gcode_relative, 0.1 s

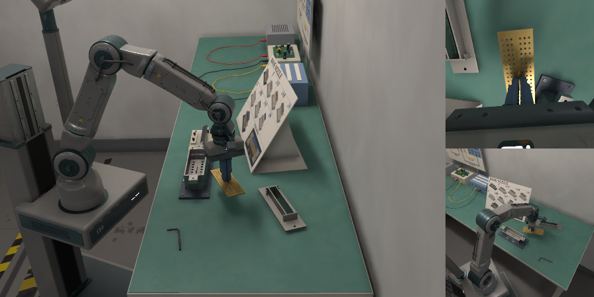R 538 126 79, 3 -3 -100, -70 -71 0, 3. Base. Camera 1124 -1031 909, -40 78 -49, 90 43 -5

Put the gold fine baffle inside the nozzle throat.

G91 G1 X-14.4 Y18.4 Z2.2 A0.3 B0.2 C-3.7 S0.0
